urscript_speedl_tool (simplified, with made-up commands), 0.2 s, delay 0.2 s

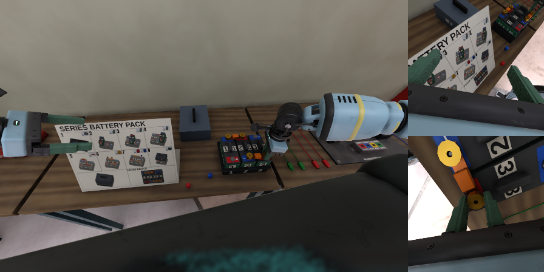R 266 489 324, 0 100 1, 13 -1 99, 26. L -340 280 256, 64 57 51, 62 0 -79, 110. Base. Camera 614, 0 75 66, 100 0 0

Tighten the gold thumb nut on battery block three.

right: speedl(in_tool([-0.002, -0.001, 0.001, -0.01, -0.02, -0.74]), a=5)
right: rq_move(160)
left: speedl(in_tool([0.000, 0.000, 0.000, 0.00, 0.00, 0.00]), a=5)
left: rq_move(0)
set_base([0.000, 0.000, 0.00])
